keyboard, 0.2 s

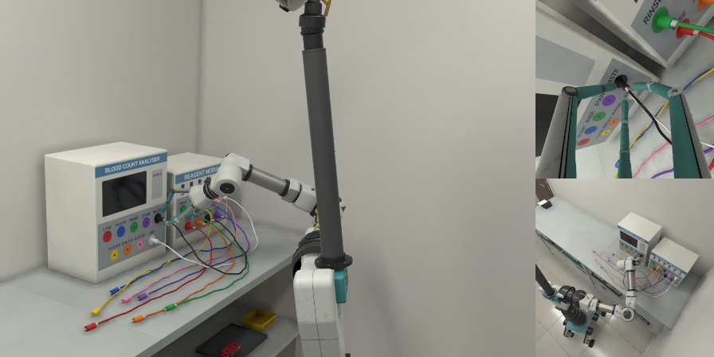R -308 599 1881, -72 57 39, 51 82 -26, 36, tips 0 -25 200, 21 12 200, -20 12 199. Base. Camera 1660, 1 23 97, 100 -6 0

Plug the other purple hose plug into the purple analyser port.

> d8 r2 s22 q7 z2 index -1 -1 0
